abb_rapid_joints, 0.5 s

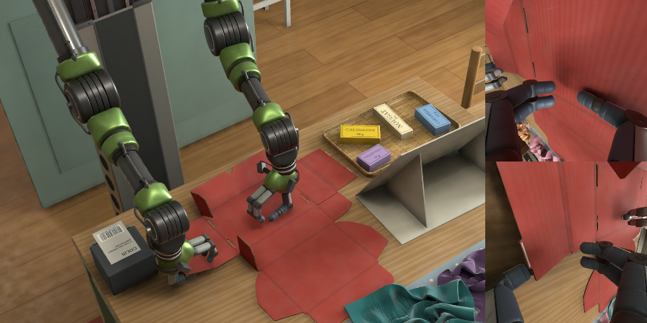R joints 2 33 39 -5 -77 -93, 595 -168 24, -10 58 -81, 1 81 58, 38, tips 0 -28 130, 12 27 131, -12 27 131. L joints -13 18 61 -5 -75 -73, 566 34 18, 12 -60 -79, 3 80 -60, 29, tips 0 23 129, 12 -22 130, -12 -22 130. Torso joints 753. Base. Camera 1532 -592 1293, -63 38 -68, 57 82 -7
T_ROB_R: MoveAbsJ [1.9,32.6,39.3,-4.9,-77.0,-93.5], vmax, fine, tool0;
T_ROB_R: g_MoveTo 37.5;
T_ROB_R: Set_thumb [0.0,-28.0,129.8];
T_ROB_R: Set_index [11.5,26.6,130.7];
T_ROB_R: Set_middle [-11.5,26.6,130.9];
T_ROB_L: MoveAbsJ [-13.2,18.0,61.5,-4.6,-74.9,-72.8], vmax, fine, tool0;
T_ROB_L: g_MoveTo 28.7;
T_ROB_L: Set_thumb [0.0,23.4,129.3];
T_ROB_L: Set_index [11.5,-22.4,130.2];
T_ROB_L: Set_middle [-11.5,-22.4,130.2];
Set_torso [753.0];
Set_base [0.0,0.0,0.0];

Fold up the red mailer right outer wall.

T_ROB_R: MoveAbsJ [1.4,21.3,68.0,7.0,-90.5,-93.9], vmax, fine, tool0;
T_ROB_R: Set_thumb [0.0,-27.8,129.8];
T_ROB_R: Set_index [11.5,27.0,130.7];
T_ROB_R: Set_middle [-11.5,27.0,130.8];
T_ROB_L: MoveAbsJ [-12.9,18.3,59.4,-3.6,-72.9,-73.4], vmax, fine, tool0;
T_ROB_L: g_MoveTo 44.6;
T_ROB_L: Set_thumb [0.0,39.0,135.2];
T_ROB_L: Set_index [11.5,-22.9,130.4];
T_ROB_L: Set_middle [-11.5,-22.9,130.4];
Set_base [0.0,0.1,0.0];
